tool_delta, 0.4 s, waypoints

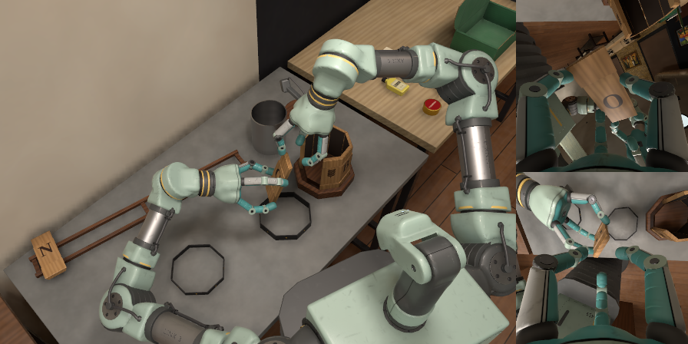R 59 788 655, -29 96 -4, 94 29 20, 47, tips 0 -32 147, 27 16 147, -27 15 147. L 7 906 646, 93 31 18, -19 1 98, 79, tips 0 37 147, 43 -29 147, -44 -29 147. Base. Camera 1131, -3 80 60, 100 3 0

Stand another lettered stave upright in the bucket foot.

R506501504500498499501t500500500i500500500m500500500 L500500500500500500486t500490498i500505500m501506500 B500499501
